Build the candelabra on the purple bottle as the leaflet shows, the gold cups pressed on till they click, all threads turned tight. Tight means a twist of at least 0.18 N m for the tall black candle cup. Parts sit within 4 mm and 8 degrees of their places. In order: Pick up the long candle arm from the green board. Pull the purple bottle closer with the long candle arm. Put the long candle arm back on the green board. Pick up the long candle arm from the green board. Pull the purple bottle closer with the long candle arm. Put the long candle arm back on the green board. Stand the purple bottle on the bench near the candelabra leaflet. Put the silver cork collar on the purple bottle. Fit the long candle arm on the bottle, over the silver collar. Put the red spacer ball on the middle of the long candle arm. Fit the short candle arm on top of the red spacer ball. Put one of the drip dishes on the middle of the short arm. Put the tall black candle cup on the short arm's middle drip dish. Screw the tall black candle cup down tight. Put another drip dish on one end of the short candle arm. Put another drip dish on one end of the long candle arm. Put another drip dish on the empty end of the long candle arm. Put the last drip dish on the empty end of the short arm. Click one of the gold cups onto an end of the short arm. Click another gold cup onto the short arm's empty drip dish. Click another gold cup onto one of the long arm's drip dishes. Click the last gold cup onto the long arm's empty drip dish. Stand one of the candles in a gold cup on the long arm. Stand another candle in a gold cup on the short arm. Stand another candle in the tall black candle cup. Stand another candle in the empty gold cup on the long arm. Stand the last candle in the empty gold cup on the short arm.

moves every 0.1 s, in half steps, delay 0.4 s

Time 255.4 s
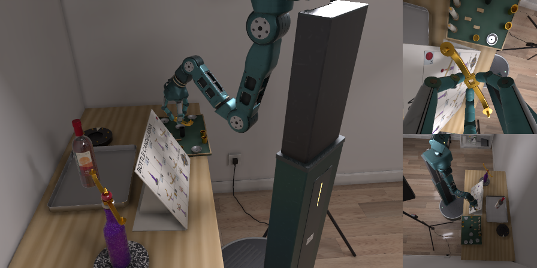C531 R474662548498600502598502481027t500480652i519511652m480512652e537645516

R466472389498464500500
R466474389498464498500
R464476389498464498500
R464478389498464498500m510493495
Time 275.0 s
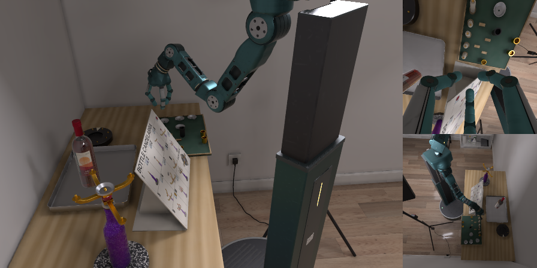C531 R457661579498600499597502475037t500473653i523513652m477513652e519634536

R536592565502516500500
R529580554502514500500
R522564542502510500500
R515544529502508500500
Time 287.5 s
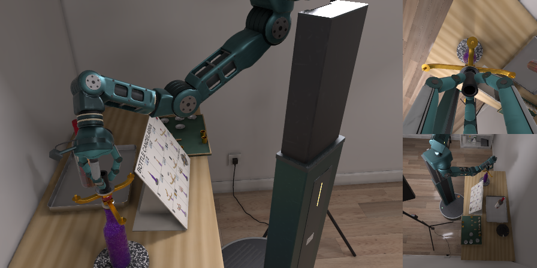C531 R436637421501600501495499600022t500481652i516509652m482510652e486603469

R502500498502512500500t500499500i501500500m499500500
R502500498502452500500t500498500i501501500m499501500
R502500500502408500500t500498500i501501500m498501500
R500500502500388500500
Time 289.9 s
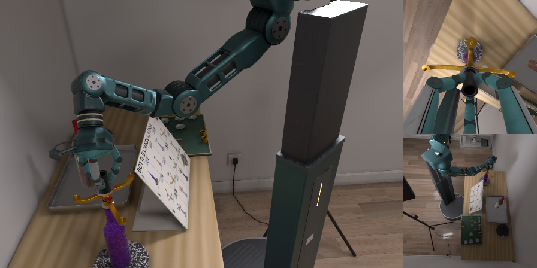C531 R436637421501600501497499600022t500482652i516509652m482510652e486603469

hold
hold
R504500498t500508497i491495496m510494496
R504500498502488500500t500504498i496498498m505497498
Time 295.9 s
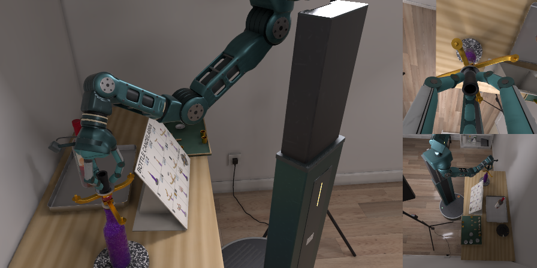C531 R436637421500600501515499599028t500479653i520511653m481511653e491609469

R498500500500424500500t500501500i499499500m501499500
R500498500500446500500t500506500i495497500m505497500
hold
R502500500500498500500t500506500i495497500m505497500
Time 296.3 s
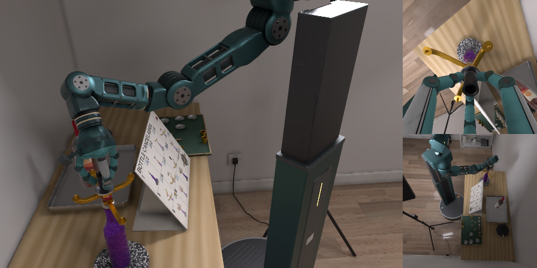C531 R436637421500600501442500581031t500477653i521512653m479512653e483595468

R500500500500504500500t500502499i497498498m503498498
R500502500500524500500t500505497i493496496m507496496
R500502500500552500500t500508496i489494494m511494494
R500500500500572500500t500509496i488493494m513493494
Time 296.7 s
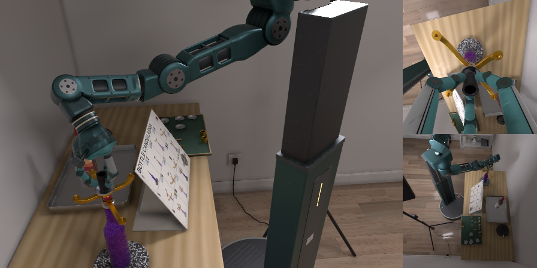C531 R436636421500600501420500560024t500481653i518510653m482511653e479582465

R500500500500590500500
R500500502500604502500
R502500502500612502500
R502500500500614500500
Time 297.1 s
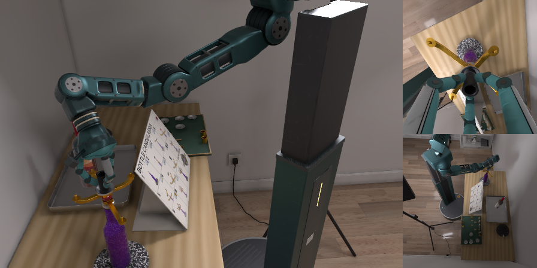C531 R436637421500600501437500578022t500482652i517510652m483510653e481589466

R502500500500616500500
R502498500500614500500
R504498500500582502500
R504498500500540502500
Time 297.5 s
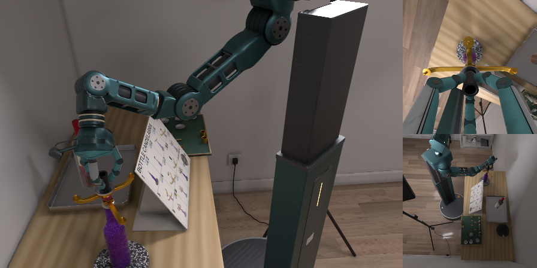C531 R436637421500600501506499600021t500482652i517510652m483510653e488605469

hold
R502498500502500500500
hold
hold
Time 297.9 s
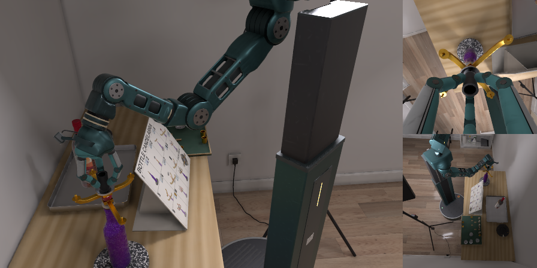C531 R436637421500600500566500575021t500482652i517510653m483510653e494612467

R504498500500498500500i490494495m510494495
R504498500500490500500t500504499i495497498m505497498
R504500502500452500500t500499500i501500500m499500500
R504500502502410498500t500499500
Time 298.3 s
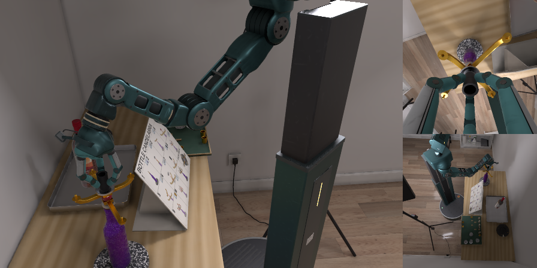C531 R436637421500600500568500574021t500482652i517510653m483510653e495612467

R502500502502388498500t500499500i501501500m498501500
R500500500500382498500t500499499i501501499m498501500
R498500500498382498500t500498499i502501499m497502500
R498498500498386498500m498501500
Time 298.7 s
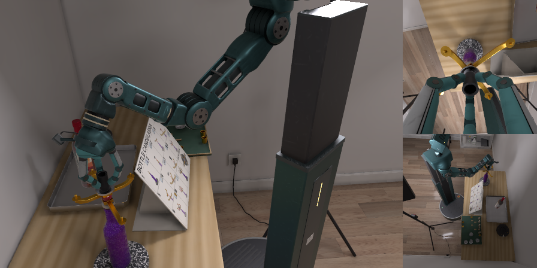C531 R436637421500600501550500587024t500480653i518510653m483510653e494612468

R500498500498402498500
R500498500498416500500t500499500
R500498500498428500500t500502500i498499500m502499500
R500498500500454500500t500505500i496498500m505497500
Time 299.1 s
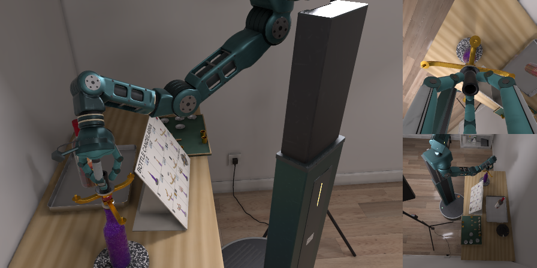C531 R436637422500600501469499595029t500478652i520512652m480511653e486602469

hold
R502502500500500500500t500505500i496498500m505497500
R500500500500508500500t500501499i498499499m503498498
R500502500500532500500t500504498i494496497m508496496
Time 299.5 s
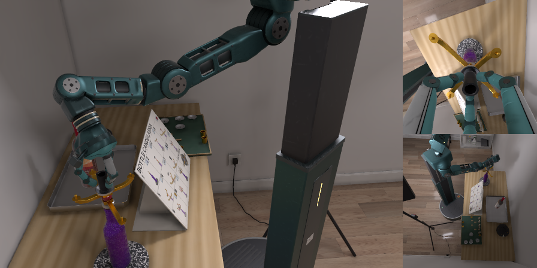C531 R436636421500600500422500563028t500478652i520512652m481511653e480586466

R500502500500562500500t500507496i489494494m512493493
R500500500500582500500t500508496
R500500500500598500500
R500500500500608500500
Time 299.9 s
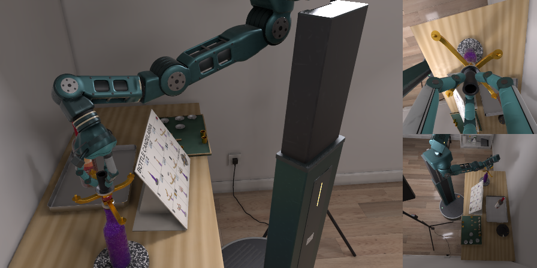C531 R436636422500600501423500563024t500481653i518510653m483510653e480584465

R502500500500614502500
R502500500500616502500
R502498502500614500500
R502498500500604500500t500505498i493496497m508496496
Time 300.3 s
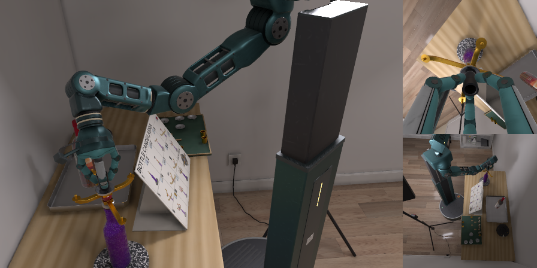C531 R436637421501600501474499596022t500482652i517510652m484509652e484599468

R502498500500564502500t500502499i498499499m502499499
R504498500500512502500t500499500i501500500m499500500
R502500502502450500500t500499500i501501500m499501500
R502500502502406498500t500498500i501501500m498501500
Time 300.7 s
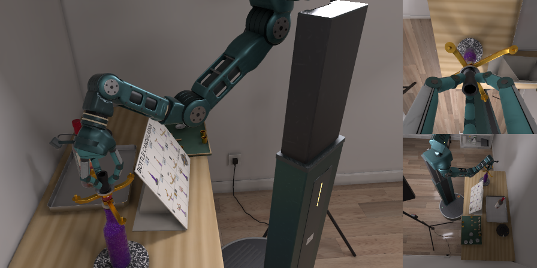C531 R436637421501600500552499586022t500481652i517510652m484509652e492610469

R500500502500388498500
R500500500500384498500
R500500500498384498500
R500498500498388498500i499500500m499501500
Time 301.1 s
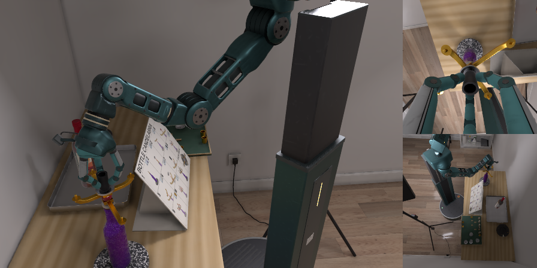C531 R436637422500600501548499588026t500479652i519511652m483510652e494612468

R500498500498402498500
R498498500498416500500
R500500500500428500500t500502500i500500501m503498500
R502498500500456500500t500504500i501500500m504497500
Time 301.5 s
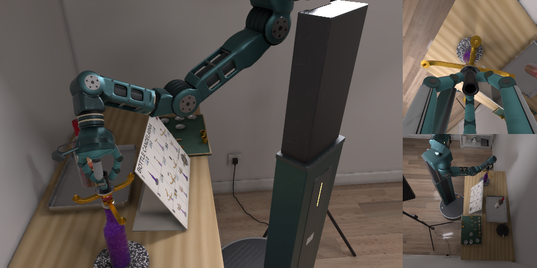C531 R437637422500600501468499595028t500479652i520511652m481511652e486602469

R502498500m504497500
R500500500500502500500t500504501m501500500
R498500500500510500500t500501499i497498499m503498498
R498502500500536500500t500504497i493496497m508496496
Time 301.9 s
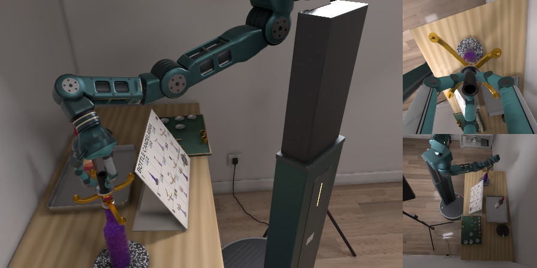C531 R436637421500600501421500562026t500480652i520511653m482511653e480586465

R498502500500564500500t500502498i494497498m507496497
R500500500500584500500t500504498i495497498m507496497
R500500500500598500500t500505498i495497498m508495496
R502500500500610502500t500506498i493496498m509494496
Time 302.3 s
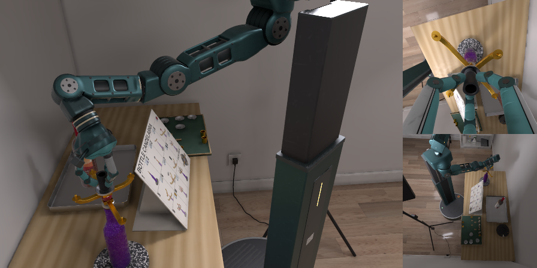C531 R437636421500600500423500564024t500481652i519511652m483510653e480583465

R502500500500614502500t500507497i492495497m510494495
R502500500500614500500t500508497i491495496m511493495
R502500502500614500500
R502500502500602500500t500505498i494496497m507496497
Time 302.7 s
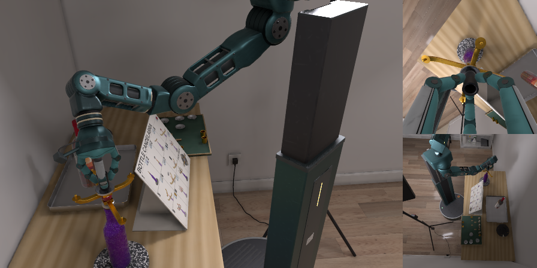C531 R436637421501600501475500597022t500481652i518510652m483510652e485599469

R502500500500560502500t500501499i499499499m501499499
R502500500502506500500t500499500i501500500m499500500
R502500502502446500500t500499500i501501500m499501500
R502500502502404500500t500498500i501501500m498501500
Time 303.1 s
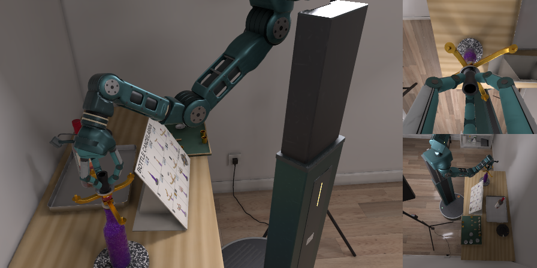C531 R436637421501600500553500585022t500482652i517510652m484509652e493611468

R500500502500386500500
R500500500498384498500
R500500500498384498500
R498498500498388498500m499501500
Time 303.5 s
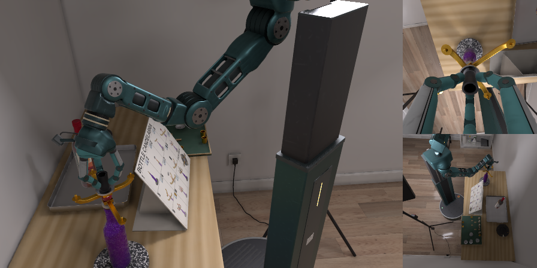C531 R436637422500600501546499589026t500479652i519511652m483510653e494611468

R500498500500402498500
R500498500500416498500t500499500
R500500500500432500500t500502500i498499500m503498500
R500498500500460500500t500504500i496498500m505497500
